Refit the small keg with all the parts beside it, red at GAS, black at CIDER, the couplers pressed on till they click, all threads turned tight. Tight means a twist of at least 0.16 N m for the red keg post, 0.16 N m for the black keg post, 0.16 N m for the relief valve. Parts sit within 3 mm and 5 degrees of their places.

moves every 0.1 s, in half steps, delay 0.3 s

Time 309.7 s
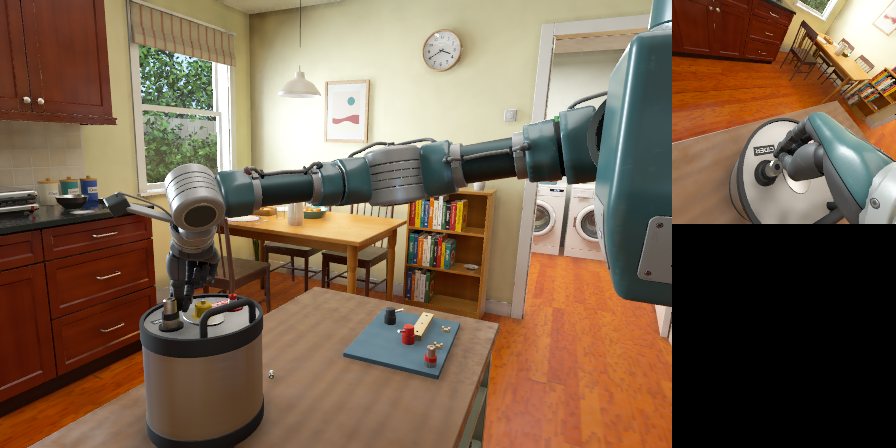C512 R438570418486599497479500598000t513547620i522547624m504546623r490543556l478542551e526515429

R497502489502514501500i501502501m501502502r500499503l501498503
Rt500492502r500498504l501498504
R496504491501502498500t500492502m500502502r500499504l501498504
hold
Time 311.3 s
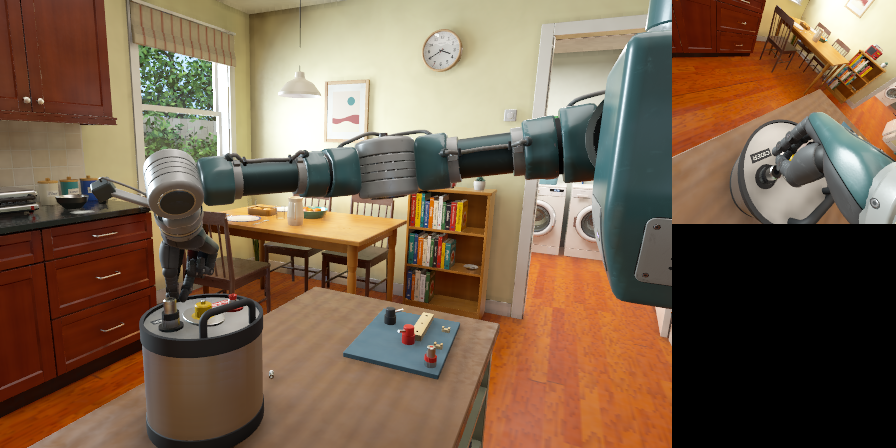C512 R437564418486599500497500600000t515539621i525549625m504551626r490541560l478540555e523511423

R502494489500474500500t500479503i502522502m501522503r500500504l501498503
R502494489500460500500t500476503i500524501m500523502r500498506l501498503
R501494491500450500500t500483501m501518500r500498504l500499503
R501496491500444500500i498508499r500499503
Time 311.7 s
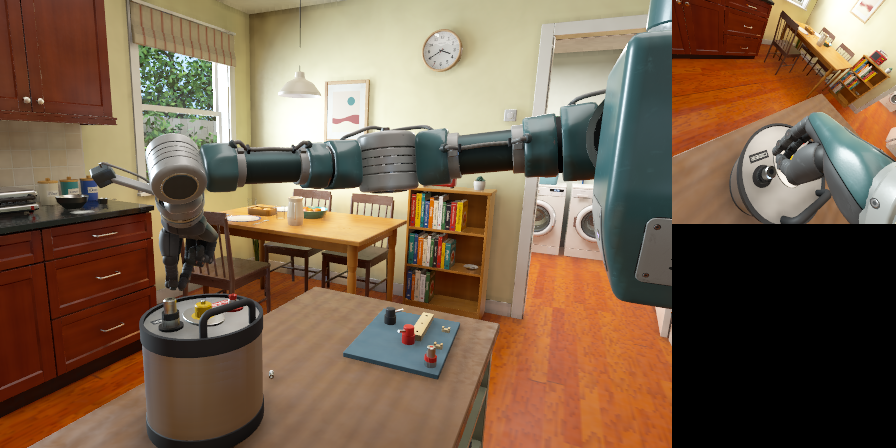C512 R437560417486599499490500600000t515539621i525552626m504553625r490542561l479540555e523509425

R499496490500440500500t500498500i499503499m501503499e527498547
R499496490500440500500l500501501e528496546
R499496490499440502500t500501501m501500500e527498543
R499498490499440502500m501500500e526502537
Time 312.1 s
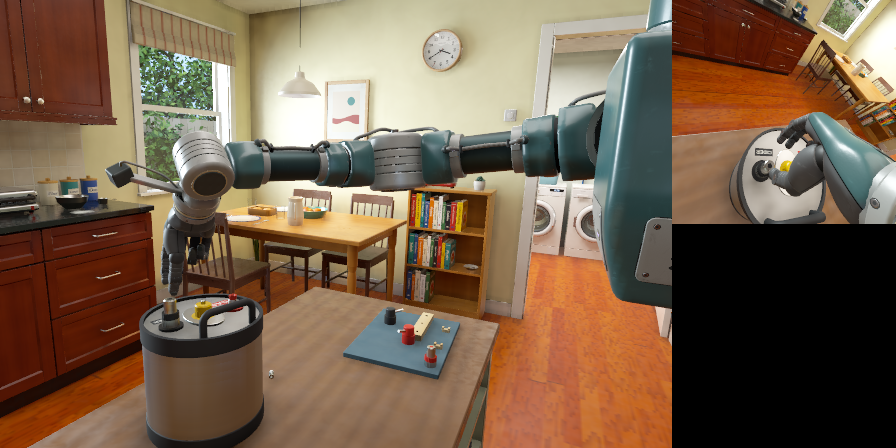C512 R437559415488599494453500589041t515519623i524574626m505575626r490540566l479539559e528510435

R498498492500440500500e523500531
R499500490500440500500
R499500490499442502500
R500502488499448502500
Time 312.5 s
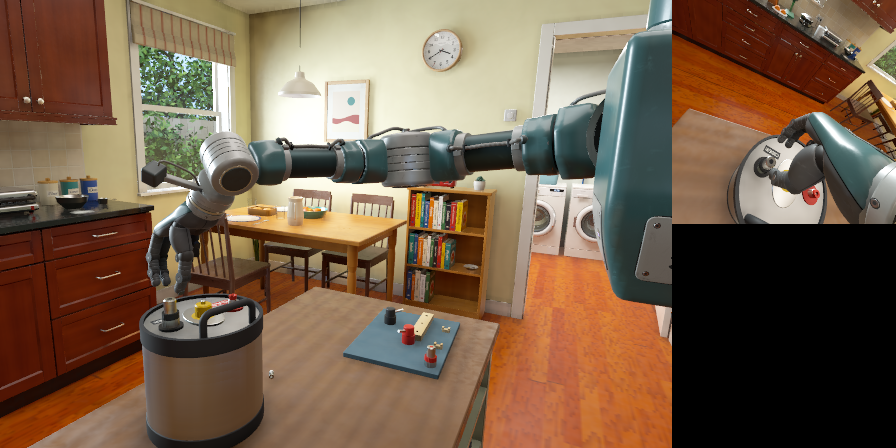C512 R437559414493599489419500559041t515519624i524574625m506575625r490540566l479539559e534509445

R499502490502458501500
R499502490502466501500
R499502490500476500500
R501502491500484500500
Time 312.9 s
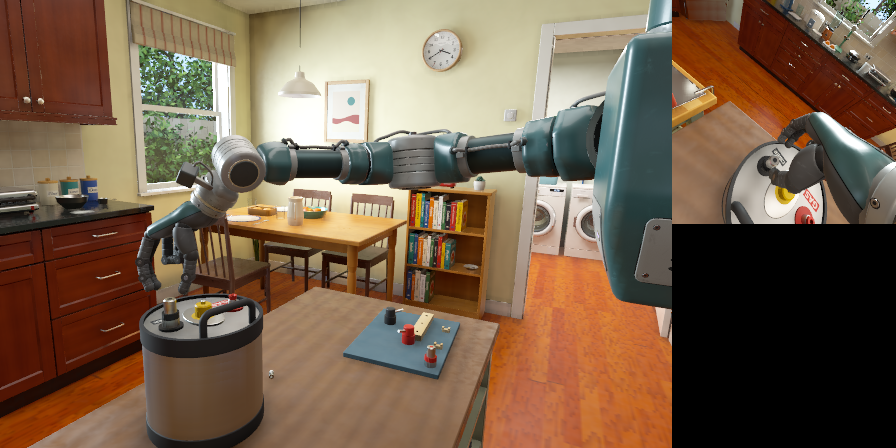C512 R437559412498599486402500521040t515519624i524575625m507575625r490540566l479539559e538510449

R501500491500490500500
hold
R502500497500498500500
hold
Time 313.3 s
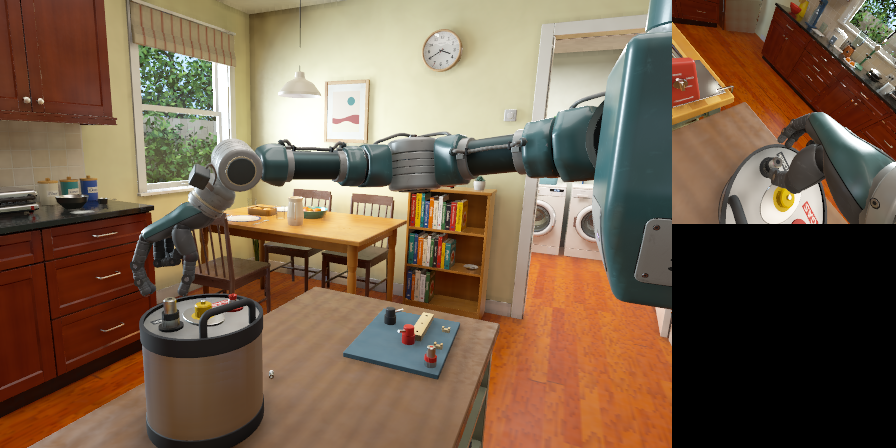C512 R436560410500599487400500504040t515519624i524575625m507575625r490540566l479539559e538511449

R502498497
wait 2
R501500498
R505502503
R508506505
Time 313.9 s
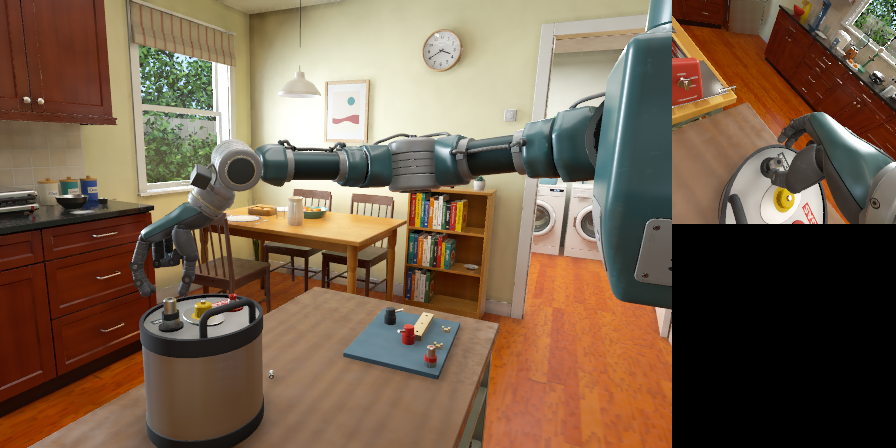C512 R436560410500599486400500503040t515519624i524575625m507575625r490540566l479539559e538511449

R508514505
R506522501
R502528497t500505500i500498500m500498500r500500499e498506496
R500530496t500502500e499508494
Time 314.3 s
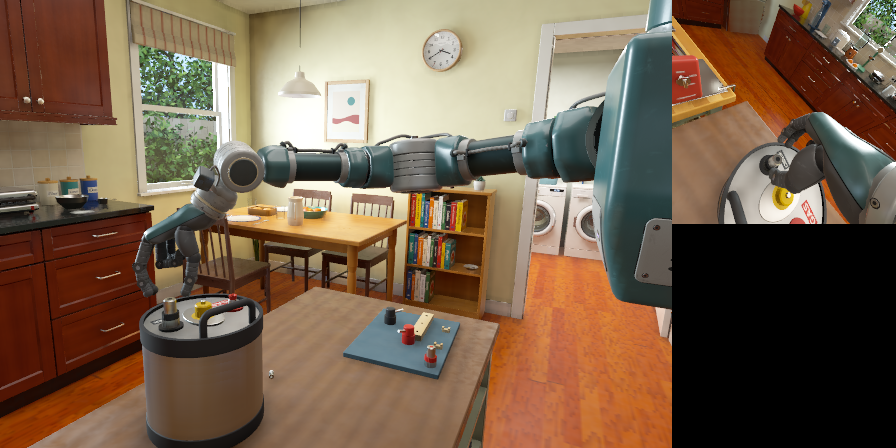C512 R437561411500599486400500503040t515519624i524575625m507575625r490540566l479539559e539512450

R501526498t500502500
R501522498t500506499i499496500m500496499r500500498l500500498
R501514498t499500500i499500500m500499500r500500501l501500500
R502508497t500505499i500497499m500497499r500501500
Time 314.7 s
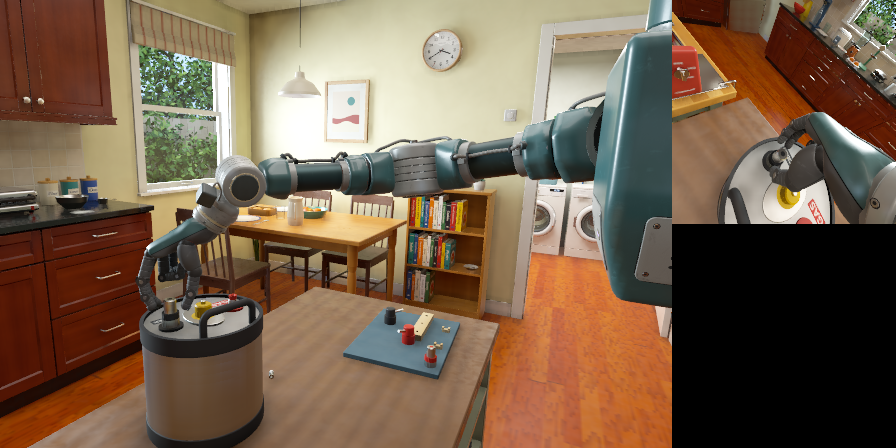C512 R438567412500599486400501503036t515522624i524573625m507573625r490540566l479539559e539514450

Rt500499500i501499500m500499500r500500501l500500501
R502500497t500503500i500497500m500498500
Rt500508499i500496500m500497500r500500497l500500498
Rt500498500i500501500m500501500r500500501l501500500
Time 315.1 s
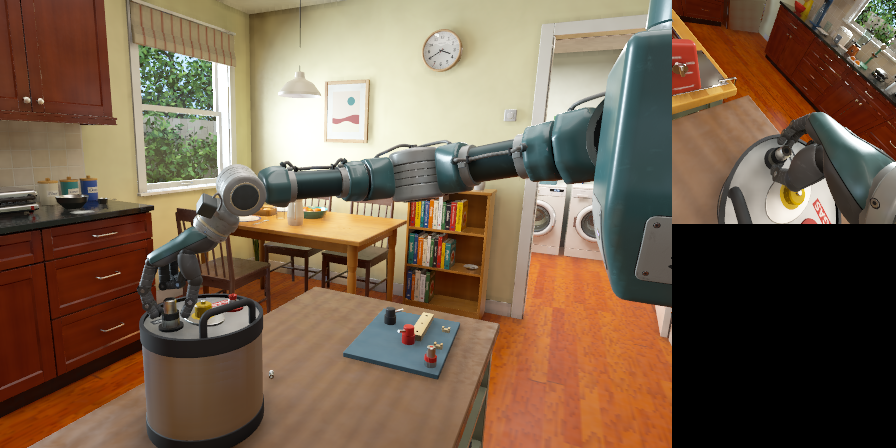C512 R438570412500599486400501503030t515525624i523570625m507570625r490540566l479539559e539516449

Rt500496501i500502501m500501501r500500501l500500501
Rt500494501i500502500
Rt500498500
hold
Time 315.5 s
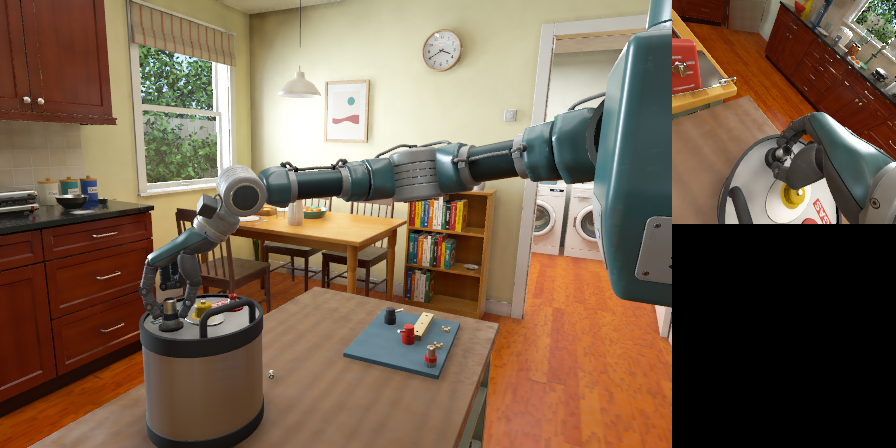C512 R438570412500599486400500503027t515527624i524569625m507569625r490540565l479539559e539516449

Rt500501500m500499499
Rt500505500i500498500m500497499r500500499l501500499
Rt500501501i500499501m500497500r499500500l501500500
R500500496500502500500t500504500i500496500m500496500
Rt500504500i500495500m500496500
Rt500505500i500494500m500495500
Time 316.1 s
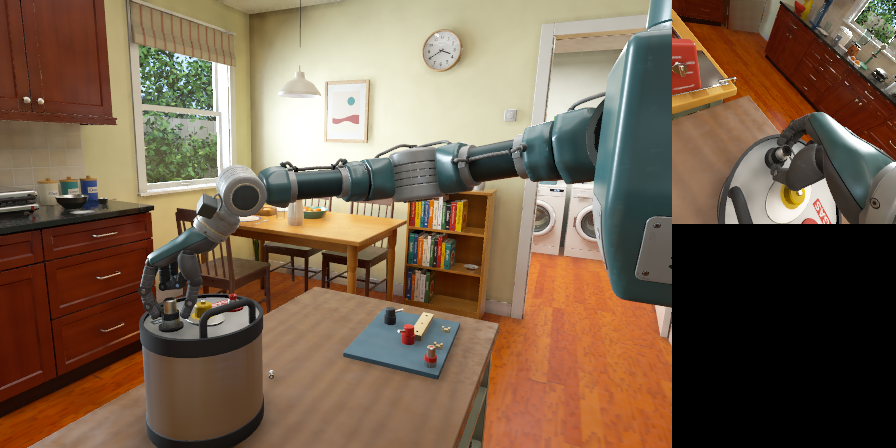C512 R438570412500599486400500503027t515526624i524569625m507568625r490540566l479539560e539516449

R502498497t500499500i500495500m500495500r501500500
Rt500501500i500499500m500499500
Rt500507498i499498499m500498499r500500499l500500499
Rt501514496i499496498m499496497r500500497l500500497
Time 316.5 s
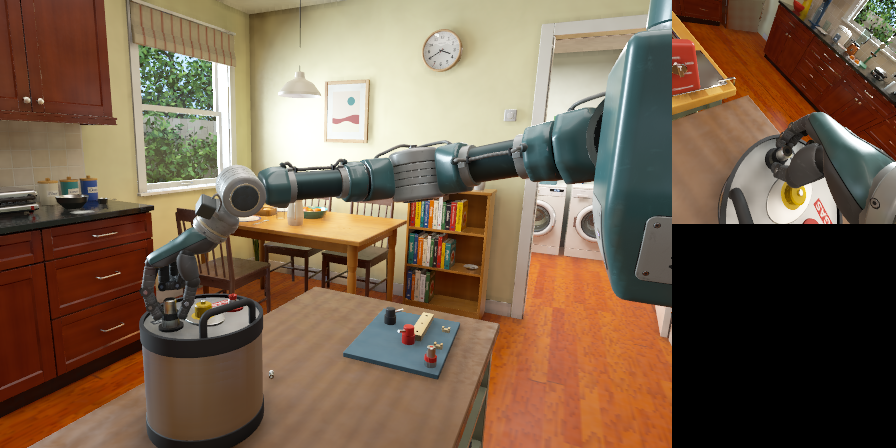C512 R437570412500599486400500504021t515528625i524564626m507564626r490540566l479539560e539516449

Rt501516496i499494498m499494497
Rt502517495i499492498m499492497r500500497l501500497
R501498498500502500500t503524491i498487496m500488495r500500497l501501498
Rt503526490m500487494r500500497l501501498
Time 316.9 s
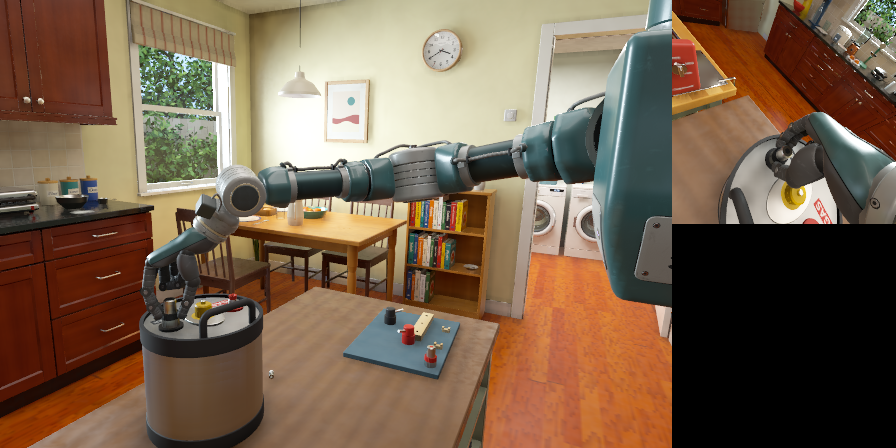C512 R438570412500599486400501504019t515530624i523564625m506564625r490540564l479539558e539516449

R501498498502502501500t503527490i498486495m500486494r500500497l500500498
R502498497502504501500r500500497l500500498
R502498497500506500500l500500498
R502498497500508500500
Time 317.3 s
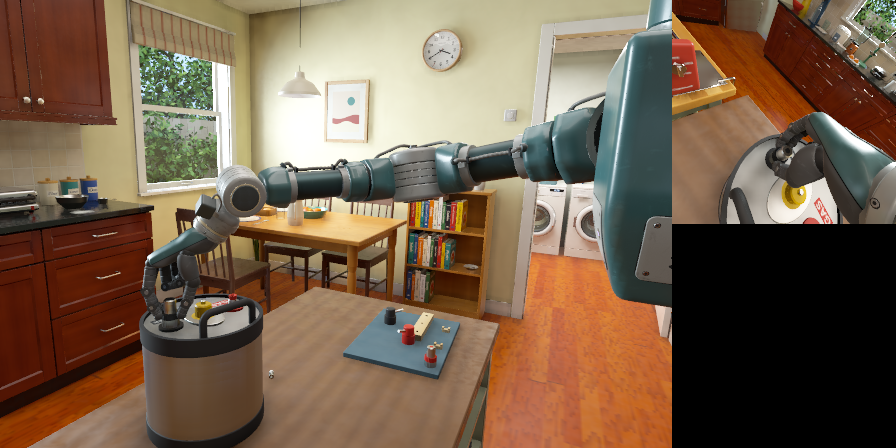C512 R438570412500599486400501505017t515531624i524563625m506563625r490540561l479540555e539516449

R502498497500510500500t504527489r500501498l500501498
R500498496500512500500
hold
Rt506527490r499501499l500501499
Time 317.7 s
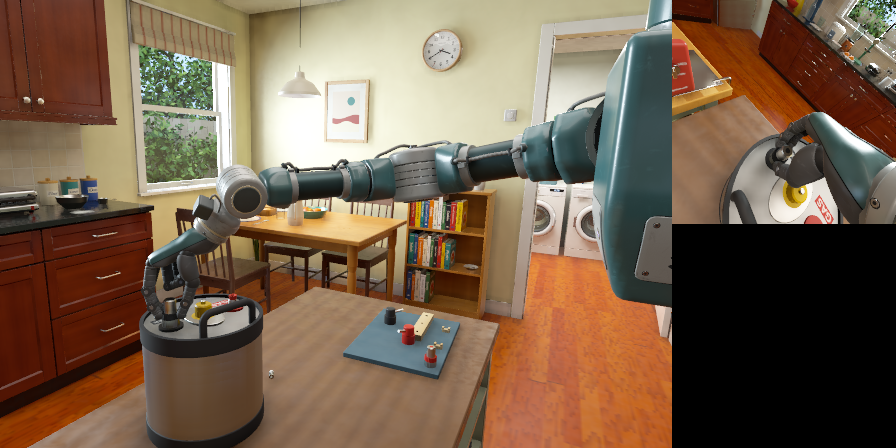C512 R438570412499599486400500510017t514531624i524563625m507563625r490540558l479540553e539516449

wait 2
Rr500502499
R501498498500502500500
R502498497500506500500t507527490
R502498497500512500500
R502498497500514500500
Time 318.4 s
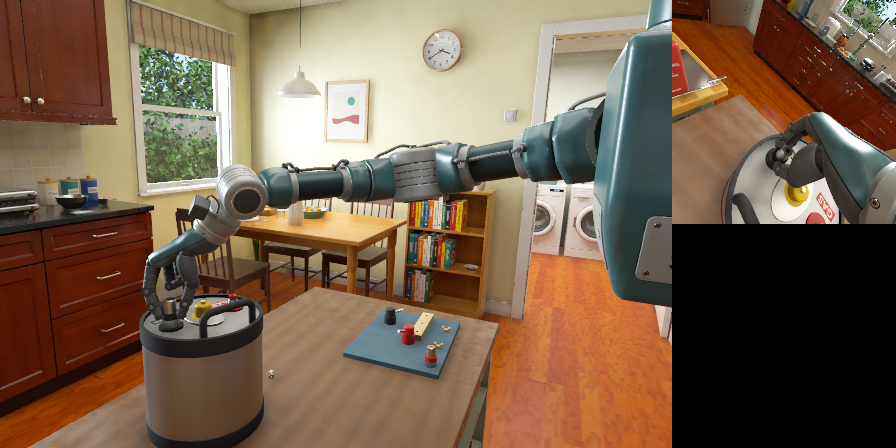C512 R438570411498599486401500514017t513531624i524562625m507563625r490542556l478542551e539516449

R500498496502514501500
Rt509527489
R502498497500504500500
hold
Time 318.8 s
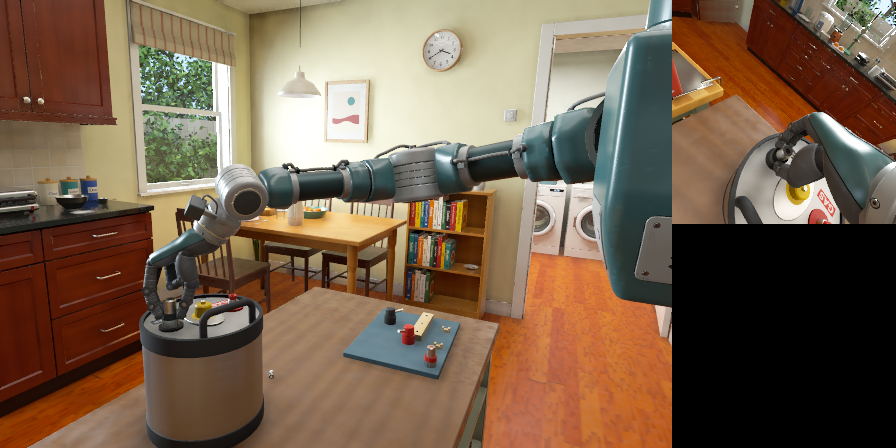C512 R438570411498599486402500520017t512531624i524562625m507564625r490543556l478542551e539516449

Rt511527489m498485493
hold
R500498496500504500500
R500498496500508500500
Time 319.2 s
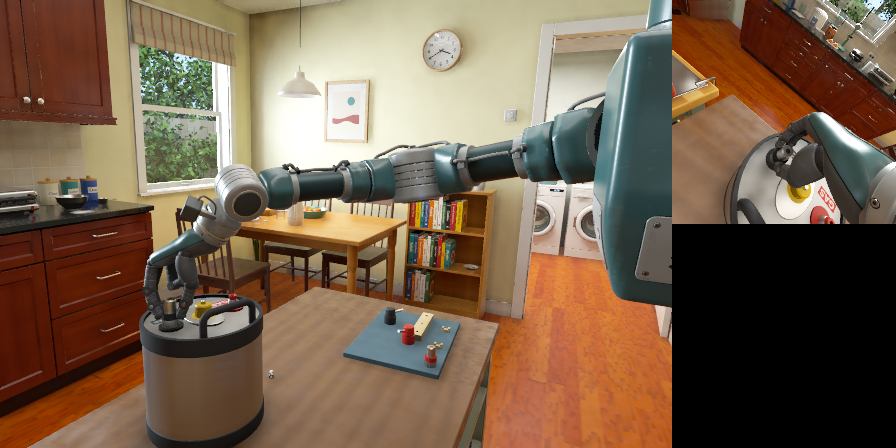C512 R438570411497599487403500524017t512531624i524562625m507564625r490543556l478542551e539516448

hold
R500498496t512527489i497486495
hold
hold
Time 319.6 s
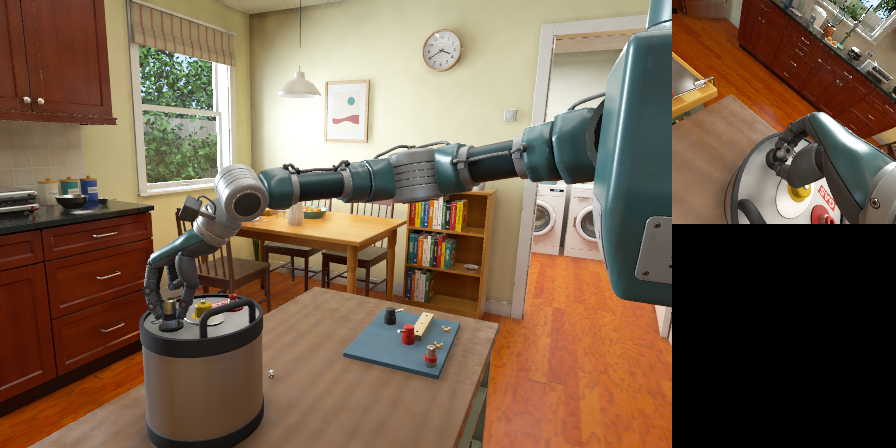C512 R438570411497599487404500526017t512531624i524562625m505563625r490543556l478542551e538516448

Rt505514496i498493498m501493497
R501498498500500500500t493499500i500501500m501500500
Rt493499500i500502500m500501500
Rt494498500i500502500m499501500
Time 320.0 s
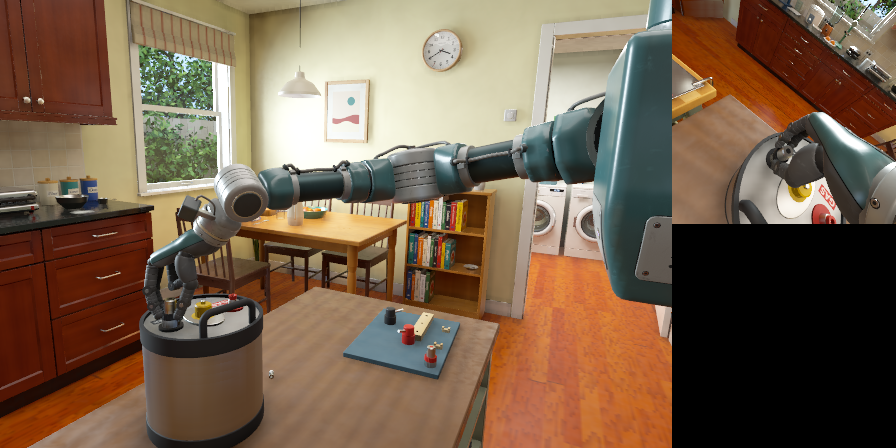C512 R438570411496599487404500527016t520532624i524562625m504563625r490543556l478542551e538516448

R501500498500498500500t496499500i500503500m499501500
Rt498498499i500503500m500502500
Rt500493499i500507500m501507500r500499504l501498502
Rt501492499l500499503
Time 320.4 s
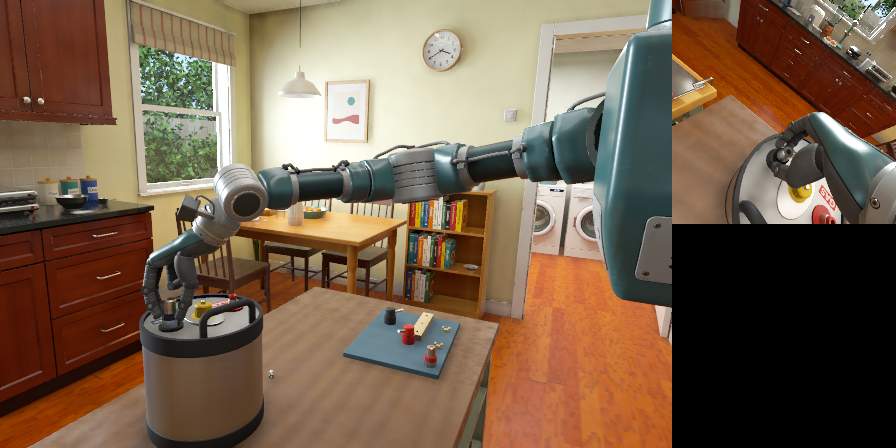C512 R437570411496599486404500527021t514528624i524564625m505565625r490543556l478542551e538516448

R502498497t502495500m501504500r500498507l501498506
Rt502499501m501501500l500500504
R504498498r500499506l501499505
R503500499t501506500i499498500m501498500r500499503
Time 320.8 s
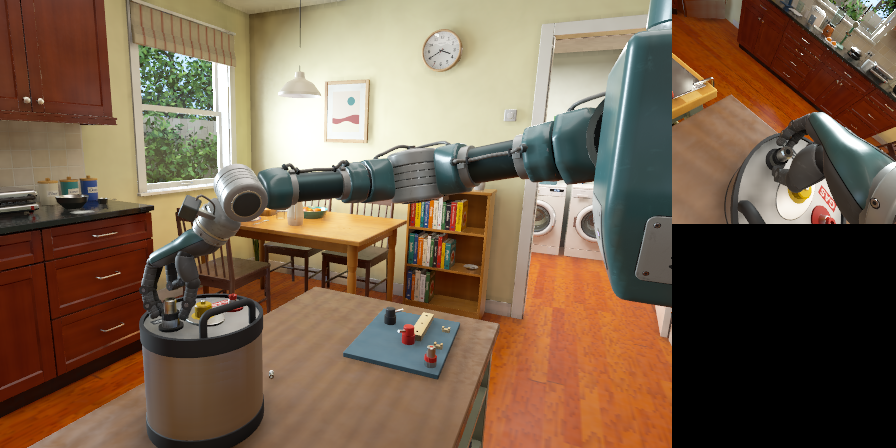C512 R437570411497599486403500526033t513523624i524570625m505571625r490542559l478541553e538516448

R503500499t500502500r500500502
R503500499502502501500t500505500i500496500m500495500r500500501
R502500497t500504500i500496500m500495500
R502500497500502500500i500496500m500495500
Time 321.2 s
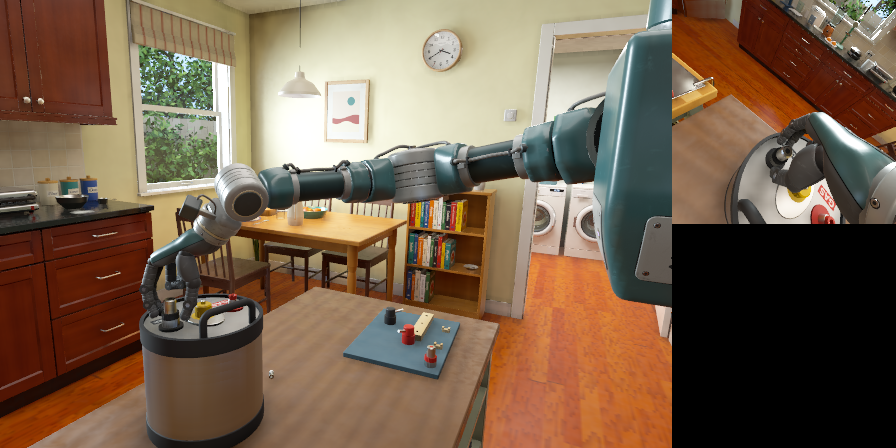C512 R438570412497599486403500526034t515522624i524571625m506572625r490540565l479539559e539516448

Rt500504500i500496500m500495500
Rt500504500i500496500m500495500
Ri500501500m500501500
Rt500504499i500498500m500498499
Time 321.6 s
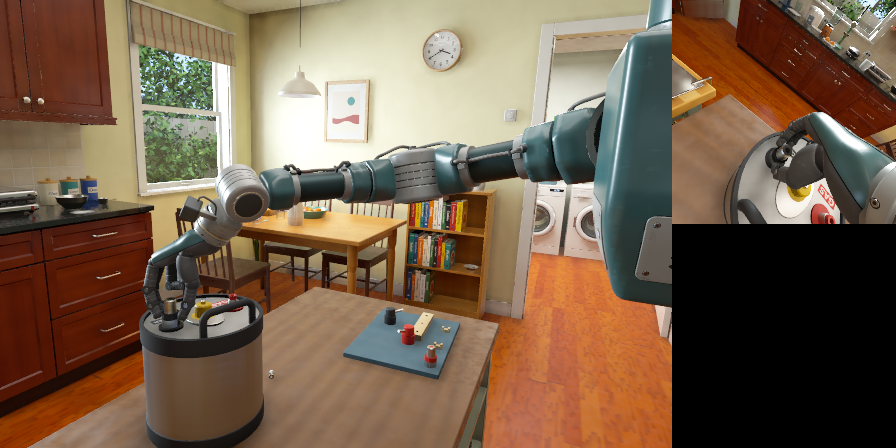C512 R438570412496599487404500527024t515527624i524566625m506566625r490540566l479539559e539516448

Rt501509498i499496499m500495498r500500497l500500498
Rt501517494i499490497m499490496
Rt503527489i498485495m499485493r500500497l500500497
R502498497500502500500t503529487i498485494m499485493r500500497
Rt502527489i498485495m500486494r500500497l501501498
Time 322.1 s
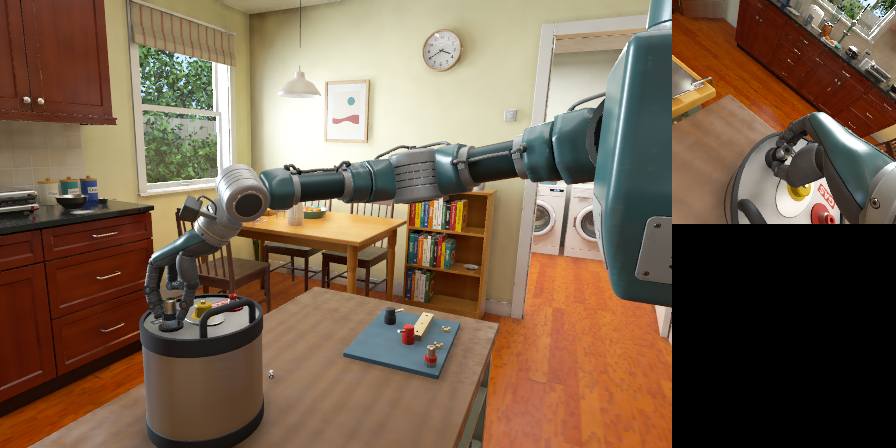C512 R438570412496599487404500527020t515530624i524565626m506565625r490540565l479539558e539516448

R501498498500504500500t501520493i498489497m500489496r500500497l501501498
R502498497500510500500r500500497l501501498
R500498496500514500500t501524491i497487496m499488495l500500498
R500498496500516500500t501521493i498488497m499489496r500501497l500500498
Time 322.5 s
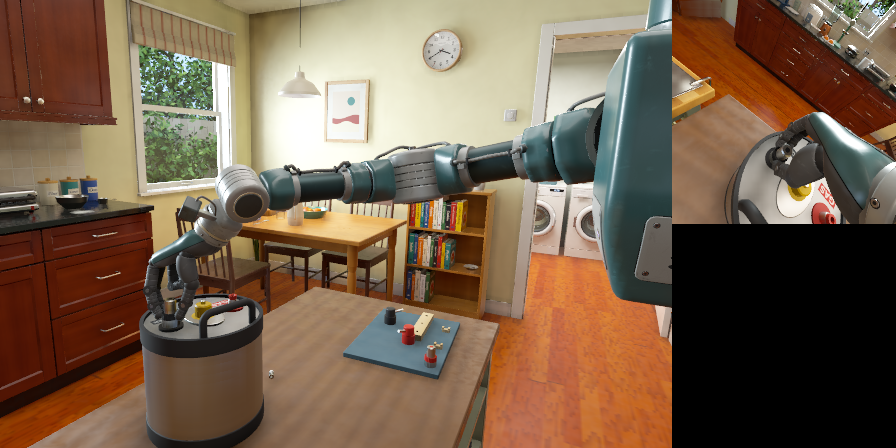C512 R438570412496599487404500528017t516531624i524564625m506563625r490540561l479540555e539516448

R502498497501516498500t502521493l500500498e491492492
R502498497501514498500
R501498498500512500500
Rt505521493i498490496m500488495r499501499l500501499
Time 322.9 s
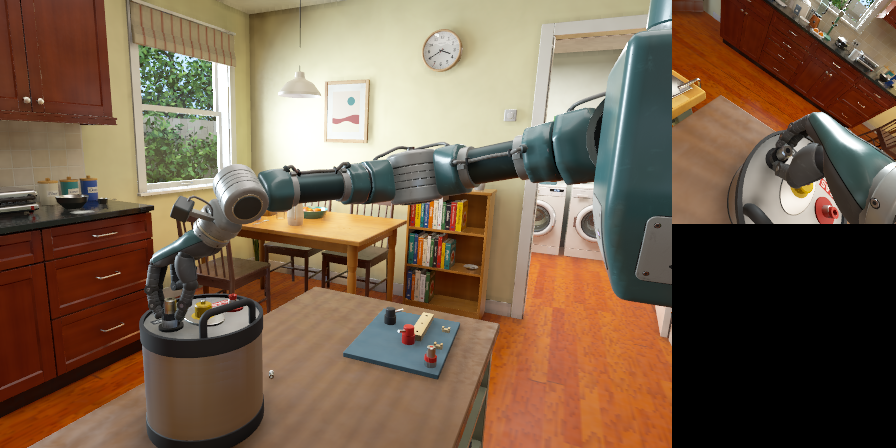C512 R438570411494599487408500538017t514531624i524563625m505564625r490541558l479540553e538517447

Rt506523492i498489496
Rt506526490i498488495m500486494
Rt507529488i498486495m500485493r500501499
Rt507530487i497485494m500484493
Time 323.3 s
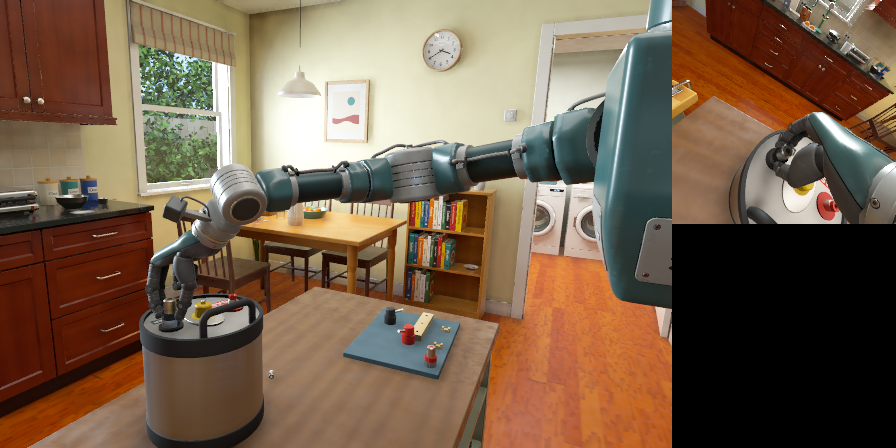C512 R438570411494599487410500544017t513531624i524563625m506563625r490542556l478541551e537516447

hold
Rr500501500
R501498498
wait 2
R501498498500506500500
R501498498500510500500
R501498498500508500500
Rt508530487
hold
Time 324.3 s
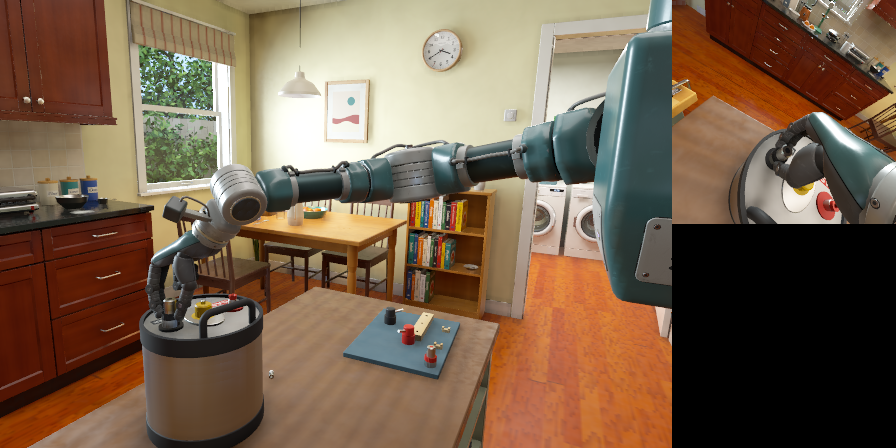C512 R438570411494599487411500546017t514531624i524563625m507563625r490543556l478541551e537516446

hold
R501498498500508500500
R501498498502516501500
Rt510530487
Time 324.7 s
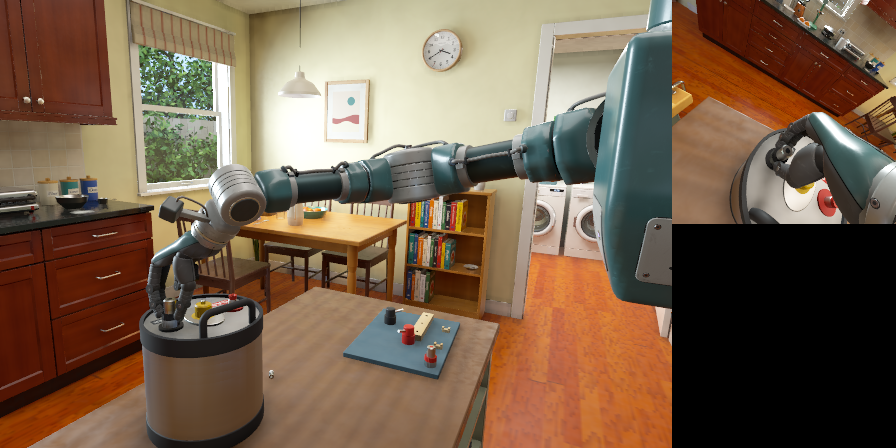C512 R438570411493599488412500548017t513531624i524562625m507563625r490543556l478541551e537516446

hold
R501498498500502500500
hold
hold
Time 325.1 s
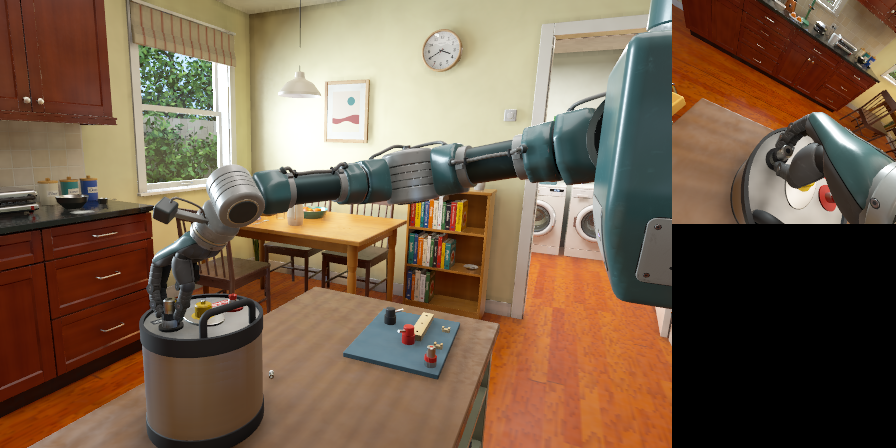C512 R438570411492599489416499554017t512531624i524562625m507564625r490543556l478541551e536516445

R501498498500510500500t512530487m498483492
R503498499500516500500
hold
R501498498
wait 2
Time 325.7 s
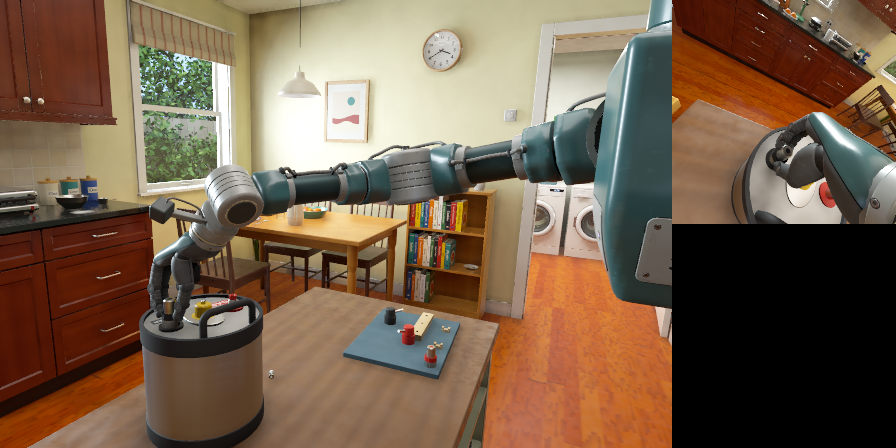C512 R438570411491599489419500559017t513531624i524562625m506563625r490543556l478541551e535516444

Rt506516495i498492498m500492497
Rt499500500i500499500m500499500
Rt500499500i500501500m500501500
R501500498501500498500t500499500i500502500m500502500
Rt501499500i500502500m500502500
R502496497500498500500t501498500i500503500m500503500
R502484497500500500500t501493500i500508500m500507500r500498503l500500502
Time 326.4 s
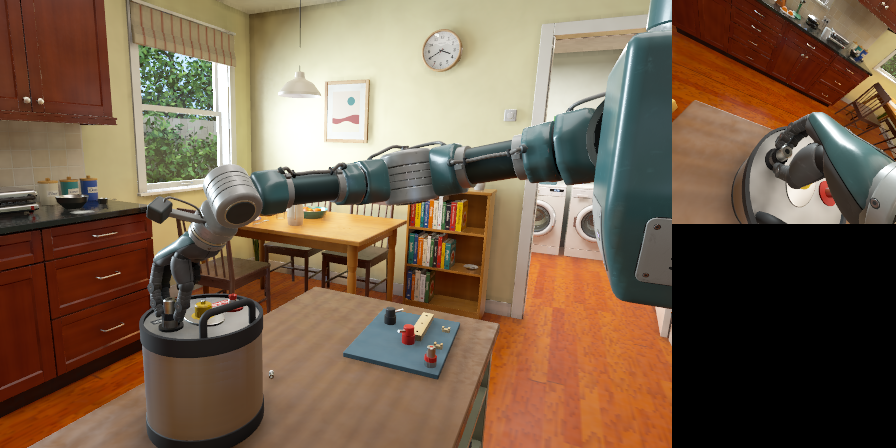C512 R438570412491599489420500560020t513528624i524564625m505564626r490543556l478541551e535516444

R502468497500504500500t501493500m501506500r500497504l500499503
R501448494t501496500i500504500r500498506l501498506
R501436494l501498505e495464504
R502436497r500500503l500500503
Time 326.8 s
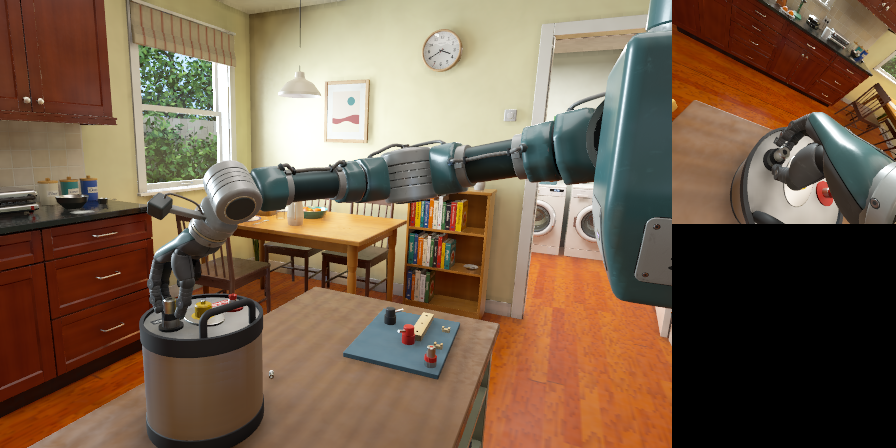C512 R438568412492599489420500560030t514524624i524569625m505569625r490542557l478541552e535516444

R501446498r500500502l500500502
R502468497r500500502l500500502
Rr500500502
Rr500500502
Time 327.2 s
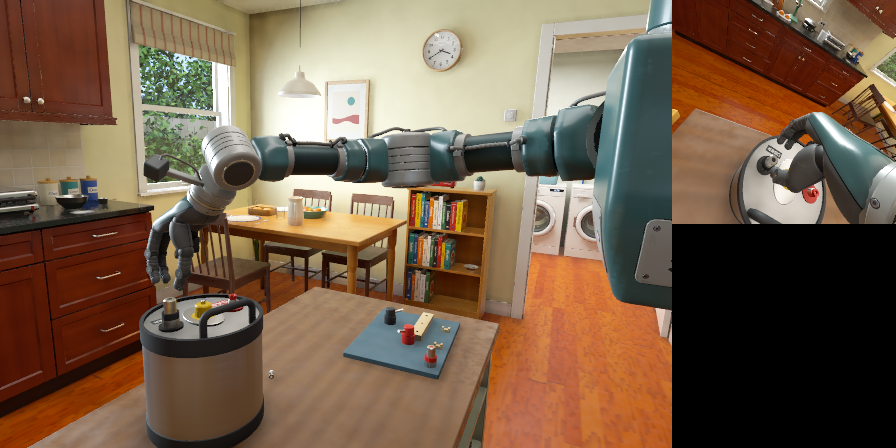C512 R438555412492599489420500561035t514522624i524572625m506572626r490540563l478540557e534509445

hold
hold
hold
R500500496
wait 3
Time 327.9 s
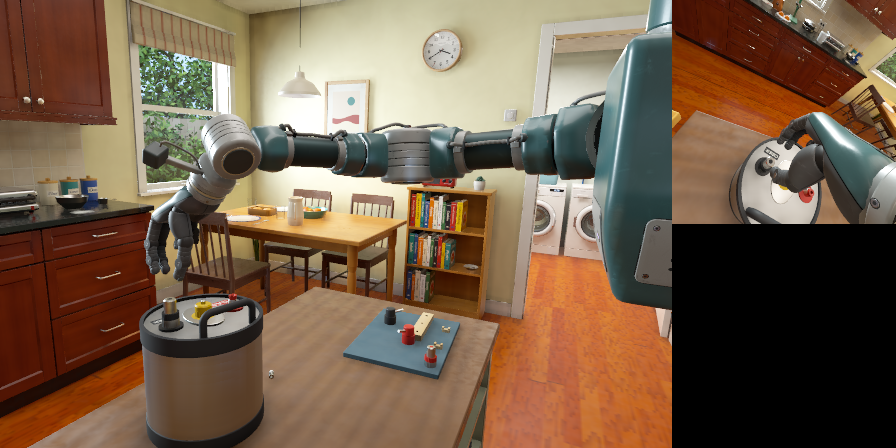C512 R438552412492599489420500561035t514522624i524572625m506572626r490540566l478539559e534507445

Rt500499500i499502500m500500499
Rt500492502i498510502m499491495
Rt500480502i495522502m499480479
Rt501472500i494528499m500474461
Rt501474497i494523496m501482457
Ri496513496
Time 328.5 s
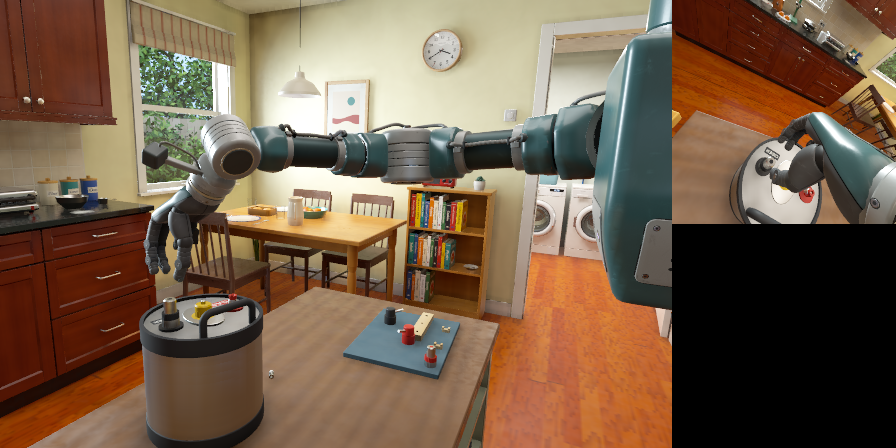C512 R438552411492599489420500561040t514517625i523578627m506566622r490540566l479539559e534507445

Rt500493498m501498490
Rm500500496
Ri499500500
hold
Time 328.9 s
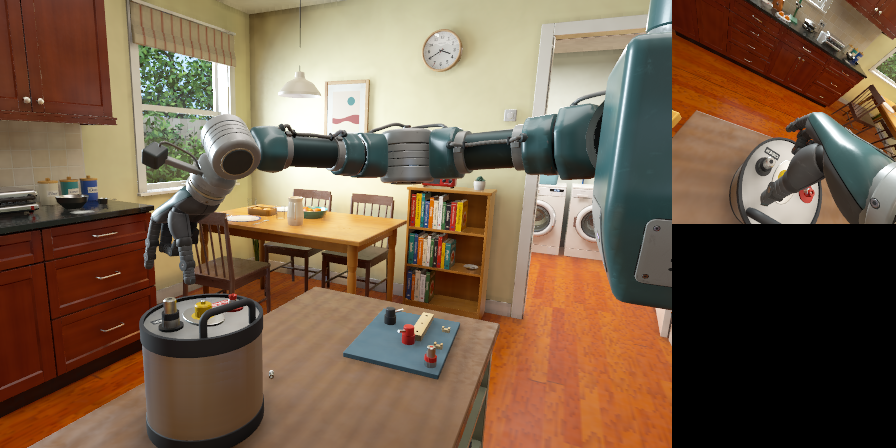C512 R438552411492599489420500561070t515489623i516605624m506544577r490540566l478539559e534507445

hold
R503486499t500503501i500497501
R505474503t500508502i500492502
R516468517t500511501i500489501
R528470534t500512501i500487500
R543478555t500509498i500489494
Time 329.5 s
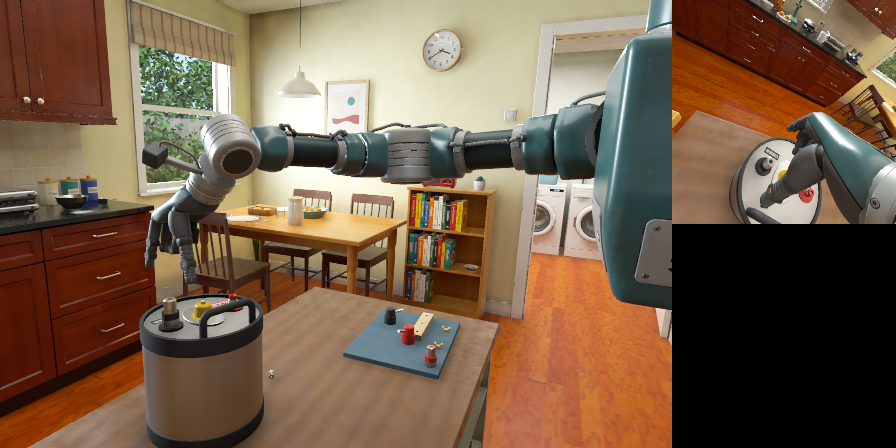C512 R438552412492599489420500561071t515488623i515605624m506544574r490540566l479539559e534507445

R551492569t500509493i500488486e556496558
R555510574500498500500t500511486i501488484e563504558
R554522572500494500500t500511484i501490488e567510556
R552540568503486499500t501510488i502490495
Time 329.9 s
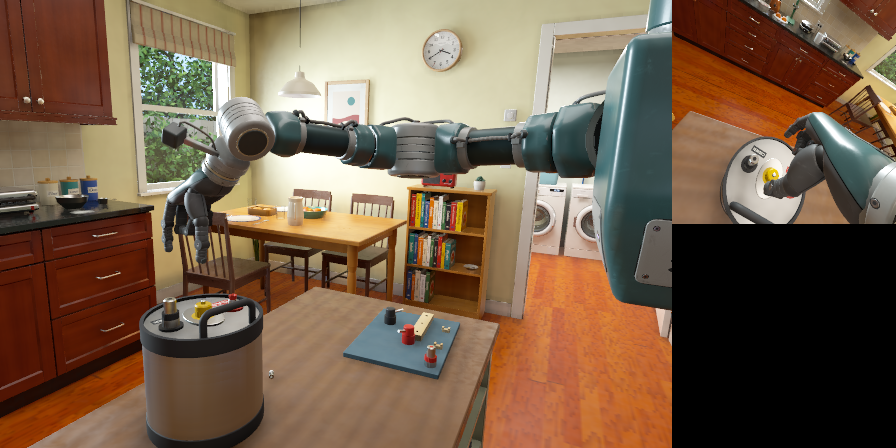C512 R443546419492599489420500561050t515502625i515589624m506544574r490540566l479539559e540505452

R548550563504480498500t501511494i501490499
R542558554506474499500t501510498i501489500
R536566548506472499500t501511499i500495500
R531572541506468499500t500503500i500499499
